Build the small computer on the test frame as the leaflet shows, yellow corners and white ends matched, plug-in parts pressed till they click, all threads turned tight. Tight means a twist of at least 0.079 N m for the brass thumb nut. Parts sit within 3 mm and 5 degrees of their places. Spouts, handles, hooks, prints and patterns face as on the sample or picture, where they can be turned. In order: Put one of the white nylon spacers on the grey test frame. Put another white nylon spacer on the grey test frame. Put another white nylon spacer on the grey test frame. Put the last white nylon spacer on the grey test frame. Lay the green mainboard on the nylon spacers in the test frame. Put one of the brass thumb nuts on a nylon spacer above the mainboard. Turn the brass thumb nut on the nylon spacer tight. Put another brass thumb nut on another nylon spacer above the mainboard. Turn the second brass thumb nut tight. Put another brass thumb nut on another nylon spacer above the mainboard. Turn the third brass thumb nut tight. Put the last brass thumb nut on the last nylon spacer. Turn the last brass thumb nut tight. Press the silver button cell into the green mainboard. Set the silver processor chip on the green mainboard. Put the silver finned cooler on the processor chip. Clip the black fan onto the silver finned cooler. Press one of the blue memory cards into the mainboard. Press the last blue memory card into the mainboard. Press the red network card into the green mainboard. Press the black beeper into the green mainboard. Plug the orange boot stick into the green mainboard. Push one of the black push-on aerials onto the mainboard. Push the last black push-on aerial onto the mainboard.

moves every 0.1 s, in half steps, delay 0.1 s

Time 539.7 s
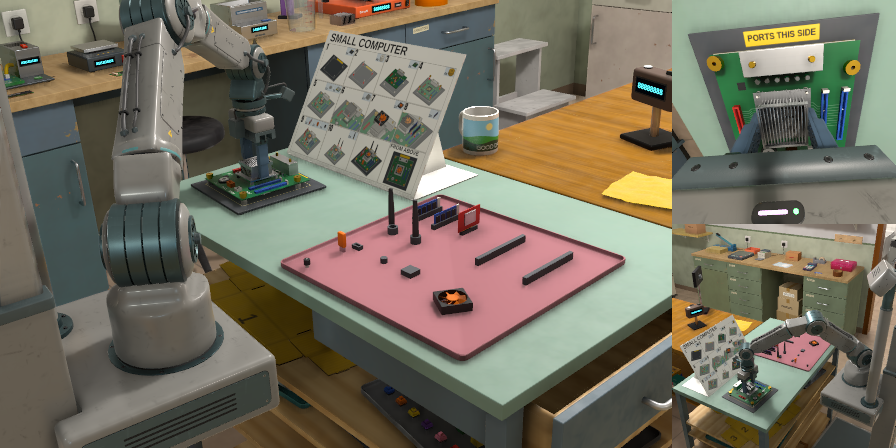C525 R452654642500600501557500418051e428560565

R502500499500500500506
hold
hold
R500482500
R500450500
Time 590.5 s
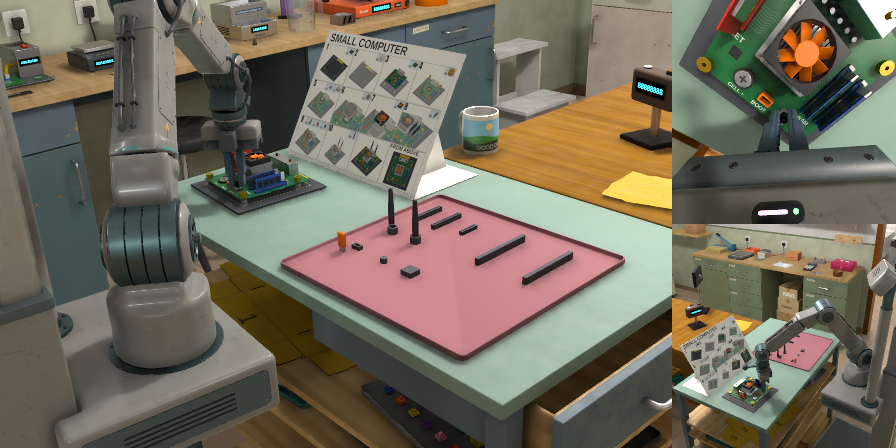C525 R444654625500600501599500485010e428548553

R499504498498524501500
R499500498500524500500
R500500500500500500500
hold
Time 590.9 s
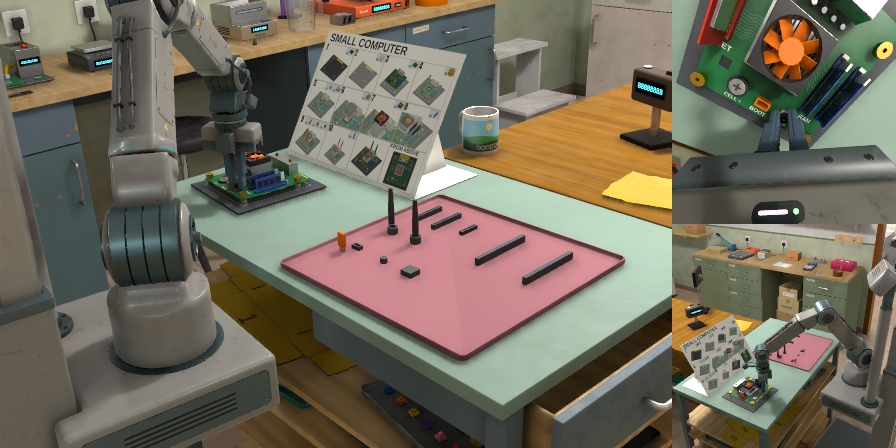C525 R444655625500600501595500469010e427548553

hold
hold
hold
R499498498500500500510
R499498498500500500507
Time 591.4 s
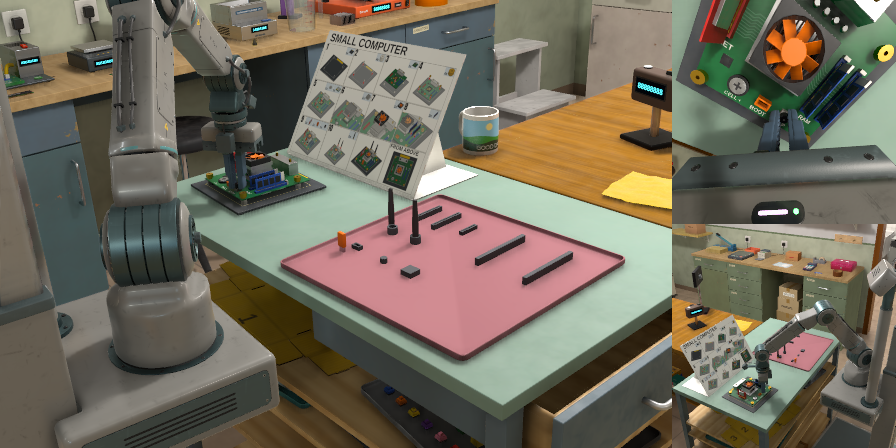C525 R444655625500600500596500473010e427548553

hold
R502482499
R502454499
R510436488500498500500
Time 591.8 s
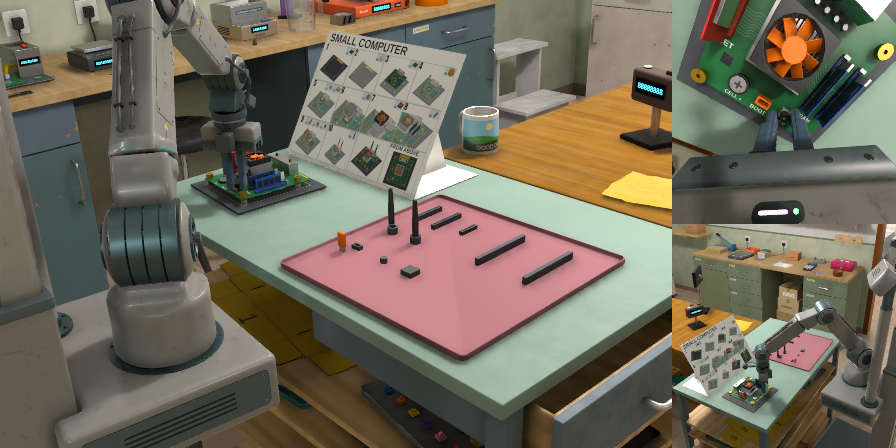C525 R444654625500600500596500473017e427548553

R523440470500492500500
R542460448500482500500
R559478424500474500500
R572494408500468500500
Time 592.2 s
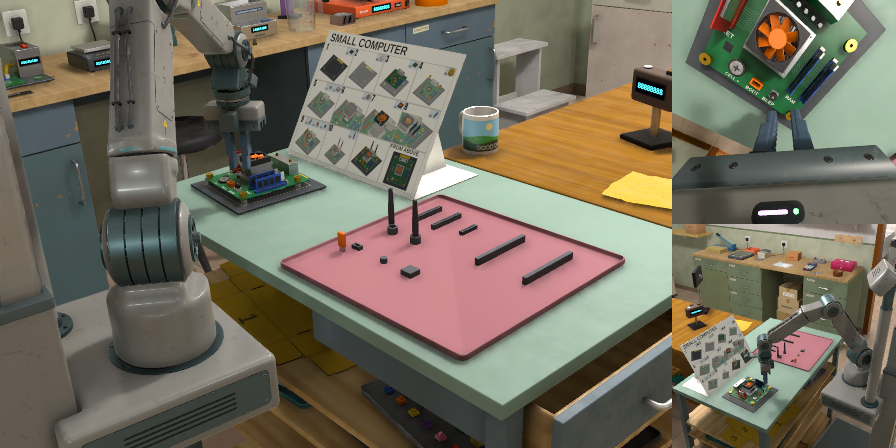C525 R448642619500600501598500479017e430541544

R578500402500464500500
R577504400500462500500
R576506401500458500500
R576506401497456499500
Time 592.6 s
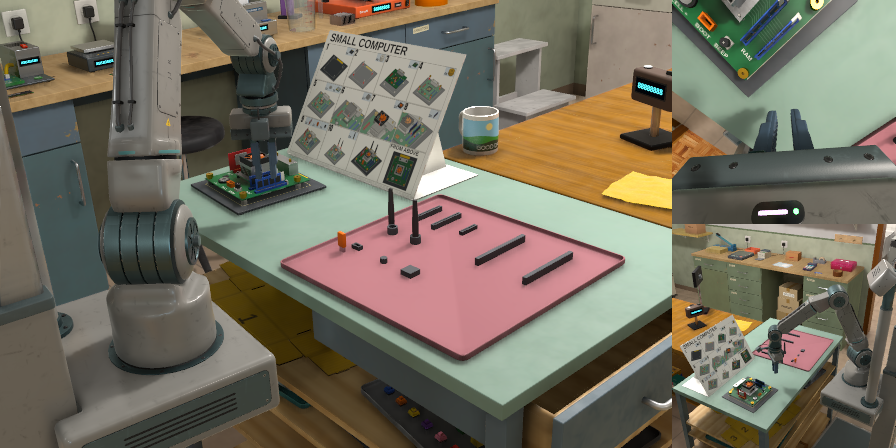C525 R463642600500600501600500504017e437534531

R578506402497458499500
R578504402500460500500
R577504400500460500500
R574508403499464498500
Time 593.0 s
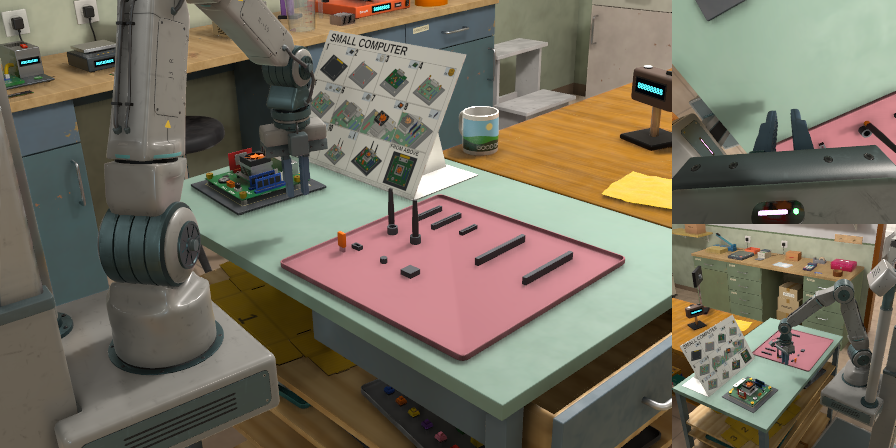C525 R479643580500600501594500533017e442531520

R570514409499470498500e511496479
R558524427498478501500
R540534448498484501500
R522530473
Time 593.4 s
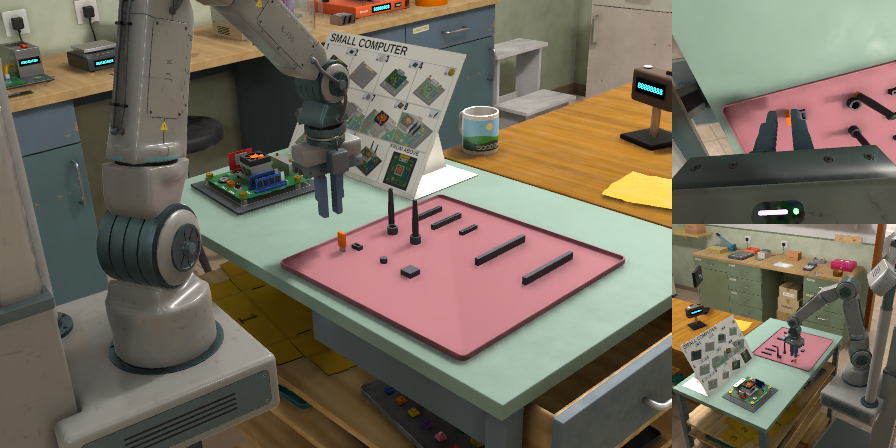C525 R493646561500600501585500553017e445530515

R508514488499496498500
R501502497
hold
hold
